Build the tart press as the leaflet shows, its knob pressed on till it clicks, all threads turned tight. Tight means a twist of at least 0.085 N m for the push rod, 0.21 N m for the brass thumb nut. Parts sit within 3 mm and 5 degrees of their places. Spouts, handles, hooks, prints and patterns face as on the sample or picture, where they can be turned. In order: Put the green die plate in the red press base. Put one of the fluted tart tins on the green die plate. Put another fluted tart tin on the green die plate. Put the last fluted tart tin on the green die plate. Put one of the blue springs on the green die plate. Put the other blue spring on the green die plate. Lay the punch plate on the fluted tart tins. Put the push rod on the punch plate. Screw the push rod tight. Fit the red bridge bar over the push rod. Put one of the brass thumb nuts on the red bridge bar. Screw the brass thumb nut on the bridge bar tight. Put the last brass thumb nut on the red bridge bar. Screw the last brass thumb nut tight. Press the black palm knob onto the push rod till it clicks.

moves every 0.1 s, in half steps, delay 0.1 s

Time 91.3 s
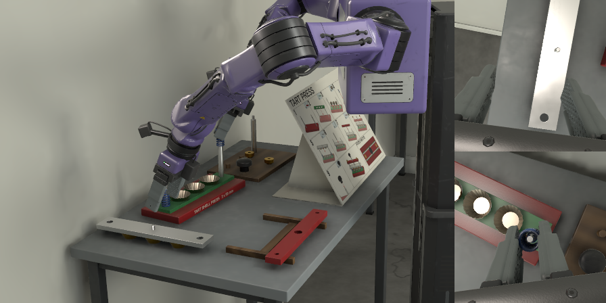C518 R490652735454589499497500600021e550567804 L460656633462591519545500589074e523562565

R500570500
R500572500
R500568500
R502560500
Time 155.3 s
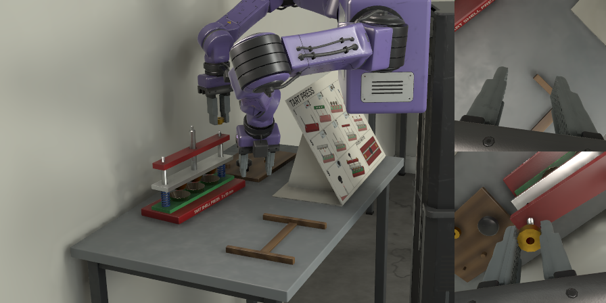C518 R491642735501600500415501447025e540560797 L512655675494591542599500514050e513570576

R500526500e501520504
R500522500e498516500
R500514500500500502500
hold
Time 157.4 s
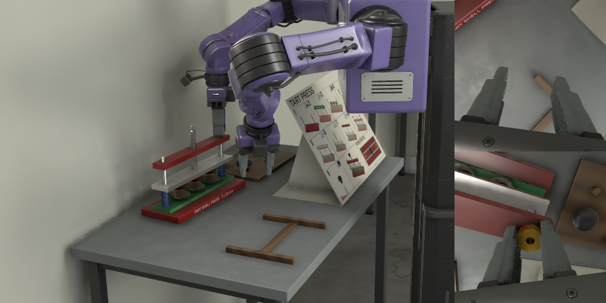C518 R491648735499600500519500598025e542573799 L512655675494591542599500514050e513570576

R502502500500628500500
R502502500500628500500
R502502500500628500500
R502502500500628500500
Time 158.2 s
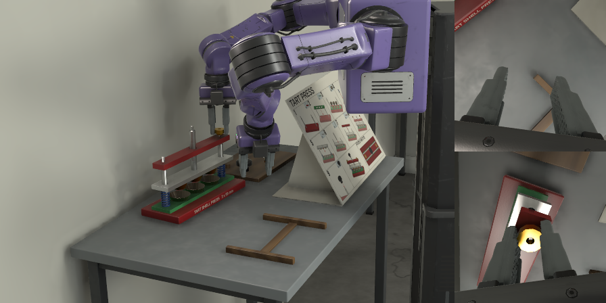C518 R491648735500600501599500484025e543579799 L512656675494591542599500514050e513570576

R502502498500622500500
R502502500500586500500
hold
R500502500498514500500
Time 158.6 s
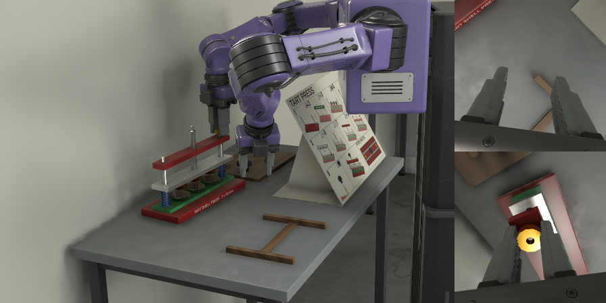C518 R491648735500600500565500424025e544582799 L512655675494591542599500514050e513570576

hold
hold
R500502500500454500510
R500502500500408500500
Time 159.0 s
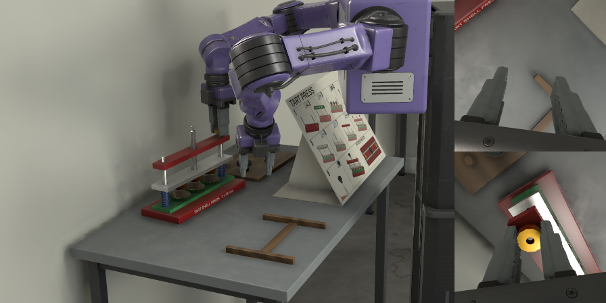C518 R491648735500600500559500420025e544582799 L512655675494591542599500514050e513570576

R500500498500374500500
R500498498500366500500e496482501
R502498498500364500500
R500500500500364500500
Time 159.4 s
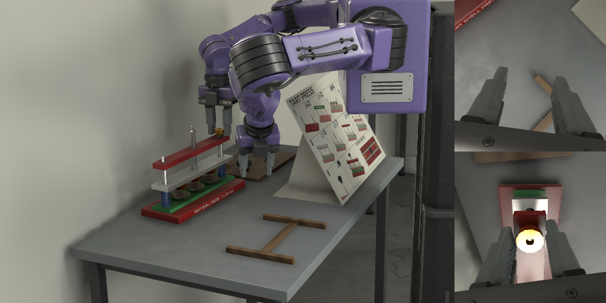C518 R491649735500600500595500470035e543579799 L512655675494591542599500514050e513570576

R500500500500364500500
R500500500500364500500
R500500500500364500500
R500500500500364500500e500486502
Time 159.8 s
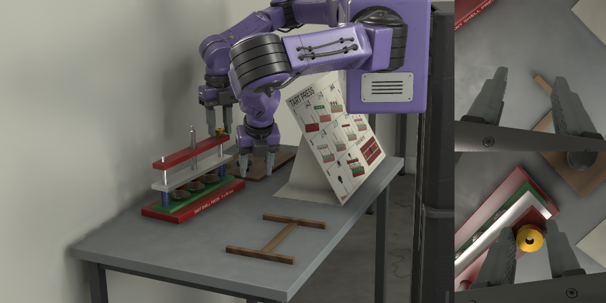C518 R491649735500600501587500549035e542576799 L512655675494591542599500514050e513570576

R500500500500364500500
R500500500500364500500
R500498500500364500500
R500498500500364500500
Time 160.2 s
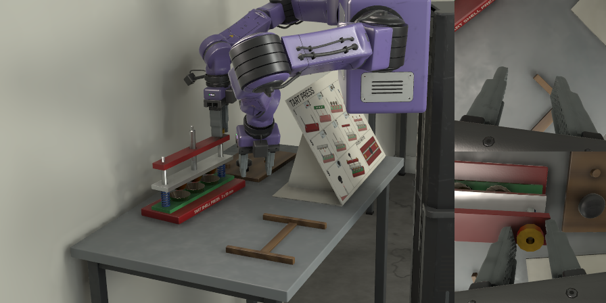C518 R491649735500600500524500597035e541573799 L512655675494591542599500514050e513570576

R500498500500364500500
R500500500500366500500
R500500500500366500500e498488498
R500500500500364500500
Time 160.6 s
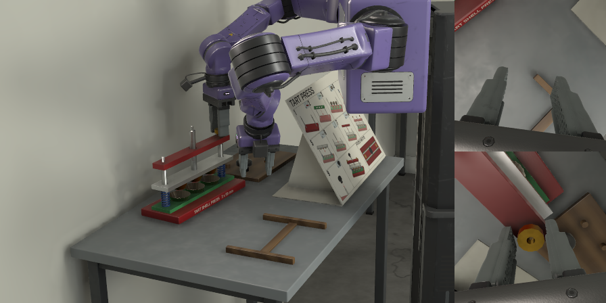C518 R491649735499600500445500584035e541569798 L512655675494591542599500514050e513570576

R500500500500364500500
R500500500500364500500
R500500500500364500500
R500500500500364500500
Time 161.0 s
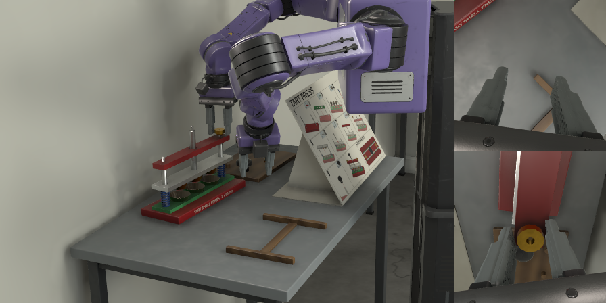C518 R491649735500600500402500517035e540566798 L512655675494591542599500514050e513570576

R500500500500364500500e495486495
R500500500500364500500
R500500500500364500500
R500498500500364500500
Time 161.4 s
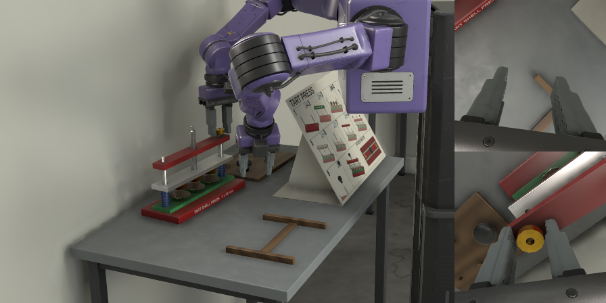C518 R491649735500600500420500440035e539563797 L512655675494591542599500514050e513570576

R502498500500364500500
R500498498500372500465e497488496
R502500500502408500500
R500500500500458500500
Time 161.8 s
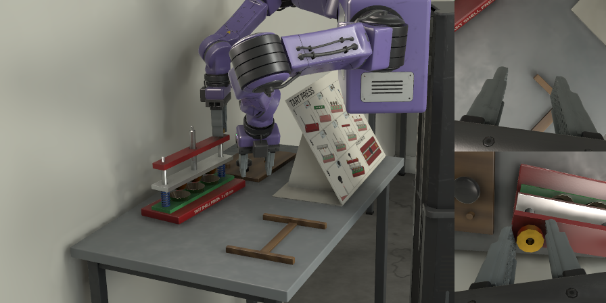C518 R491649735500600499489500401025e539560796 L512656675494591542599500514050e513570576

R500500498500528500500
R500500498500584500500
R500502498500620500500
R500502500500634500500
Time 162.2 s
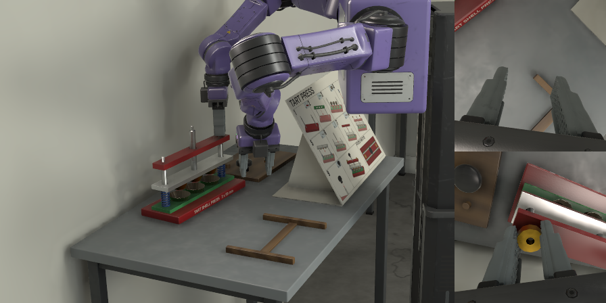C518 R491649735500600500496500400025e539561796 L512655675494591542599500514050e513570576

R500500500500636500500
R500500500500636500500e507522509
R500500500500636500500
R500500500500636500500
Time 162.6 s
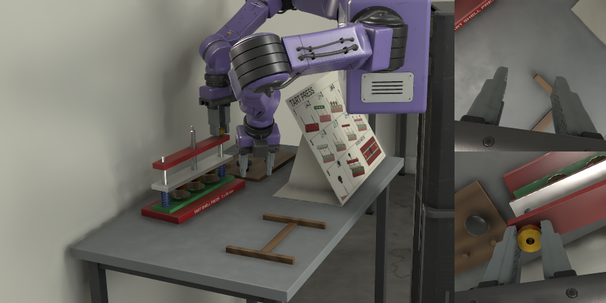C518 R491649735500600500420500440025e539563797 L512655675494591542599500514050e513570576

R500500500500636500500
R500500500500638500500
R500500500500638500500
R502500500500636500500
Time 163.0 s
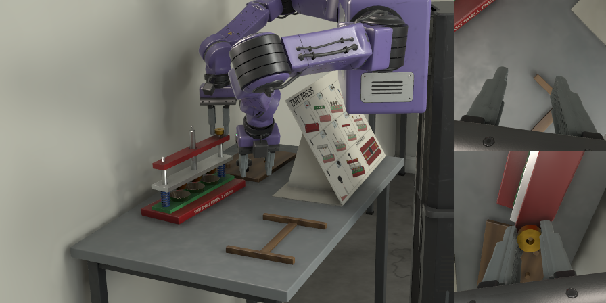C518 R491649735499600500402499517025e540566798 L512655675494591542599500514050e513570576

R502500500498636500500e505524505
R502500500498636500500
R502500500498636500500
R502500500500636500500
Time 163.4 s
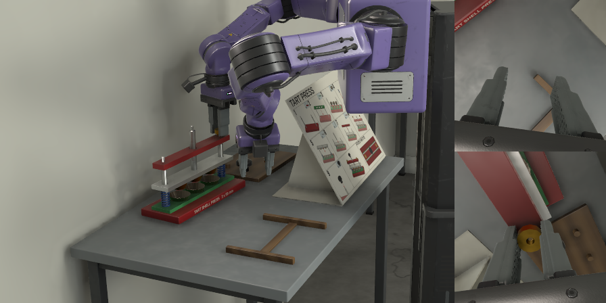C518 R491649735499600500446499584025e541570798 L512655675494591542599500514050e513570576

R502500500500636500500
R502500500500638500500
R502500500500638500500
R502500500500636500500e506528503
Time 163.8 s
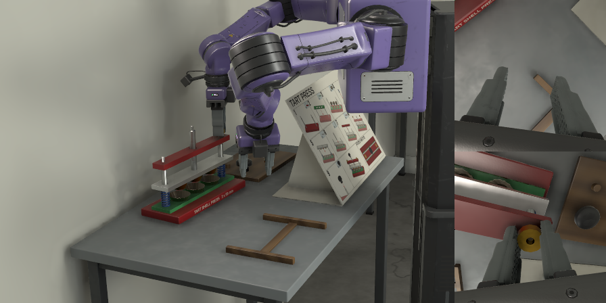C518 R491649735500600501524500597025e541572799 L512656675494591542599500514050e513570576

R502500500500636500500
R502500500500636500500
R502500500500636500500
R502500500500636500500
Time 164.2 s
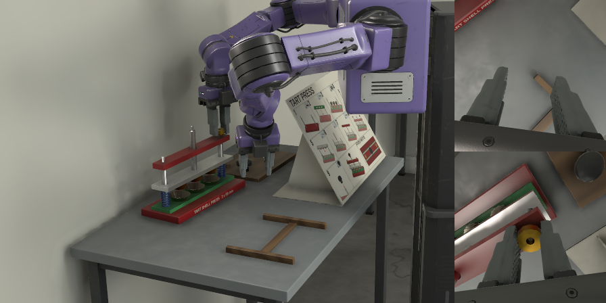C518 R491649735500600501582500557025e542577799 L512656675494591542599500514050e513570576

R502500498500636500500
R502500498500636500500
R502500498500636500500
R502500498500630500500
